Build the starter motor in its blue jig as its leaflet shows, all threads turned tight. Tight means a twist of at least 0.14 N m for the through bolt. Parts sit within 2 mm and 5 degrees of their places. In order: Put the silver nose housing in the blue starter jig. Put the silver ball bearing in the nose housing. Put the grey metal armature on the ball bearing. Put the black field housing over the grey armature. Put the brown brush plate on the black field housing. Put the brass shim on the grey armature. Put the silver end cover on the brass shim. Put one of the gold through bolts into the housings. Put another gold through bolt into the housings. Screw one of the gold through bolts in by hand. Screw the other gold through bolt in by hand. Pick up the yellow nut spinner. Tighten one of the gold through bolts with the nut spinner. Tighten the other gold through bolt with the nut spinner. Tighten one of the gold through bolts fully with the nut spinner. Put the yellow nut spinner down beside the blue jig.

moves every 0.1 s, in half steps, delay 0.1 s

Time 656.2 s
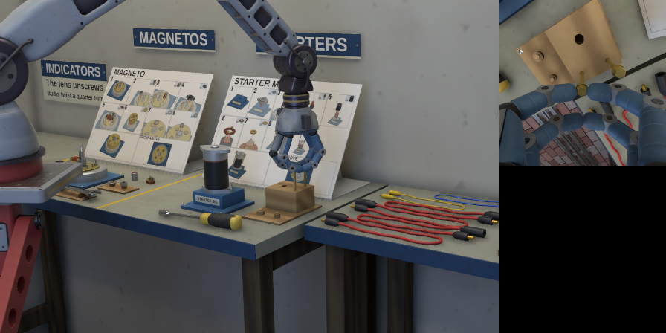C514 R528618710501600498591500543010t519486630i518512631m482507631r482493631e464492680

Rt500501501i500499500m500498500r500502500
Rt500502499i500497498m500496498r500504498
Rt500503499i500495498m500495498r500505498
Rt500504498i500493497m500493496r500507496
Ri500493496m500492496r500508496
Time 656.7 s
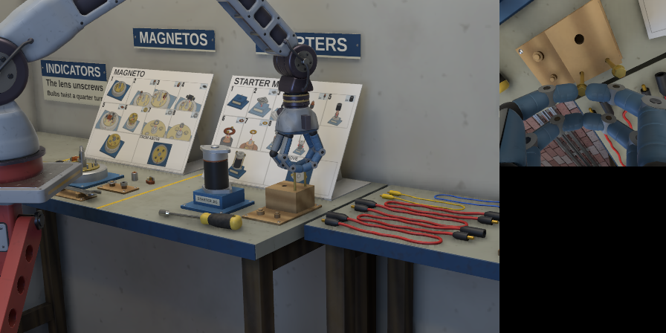C514 R528618710501600498591500543006t519488630i518511631m482506630r482494631e464492680

Rt499505498i500492496r500509496
Rt499506497i500491495m500491495r500509495
Rr500510495
R500498500
R500484500t500503498i500494497m500494497r500506497
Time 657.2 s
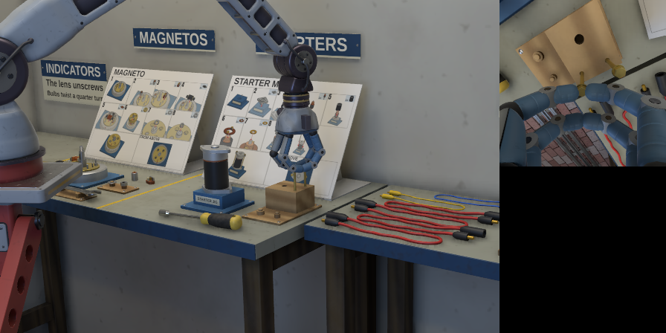C514 R528618710501600498591500543006t518489630i518510631m482506631r482495631e464492680

R500464500
R500432500
R498406501500496500500
R490396507500480500500
R480402513500460500500
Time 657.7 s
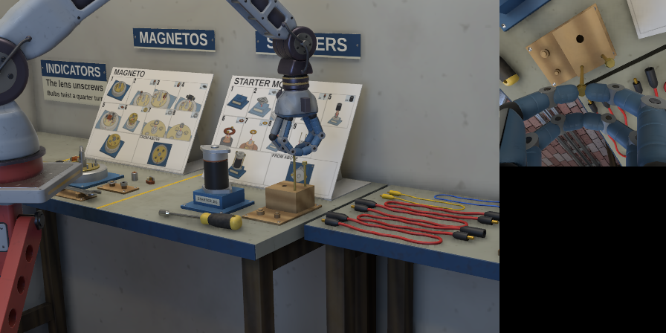C514 R527602710501600498590500545006t518489630i518510631m482506631r482495631e458482677

R467422519499438503500
R459442522499420503500
R454460525498410501500
R454466525500408500500
R455474527500410500500
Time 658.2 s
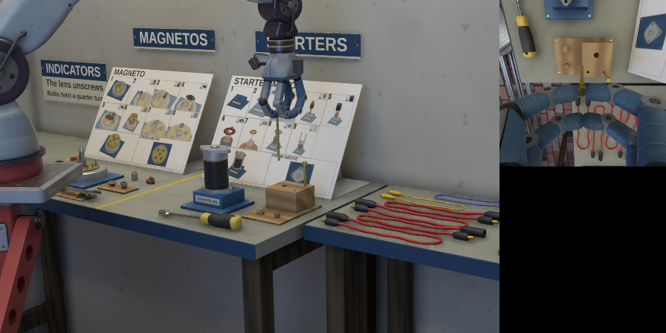C514 R518586716502600498546501589006t518489630i518510631m482506631r482495631e447471677

R454478525501410502500
R454482528501408502500
R454484525501408502500
R454486525500408500500
R454488525500410500500
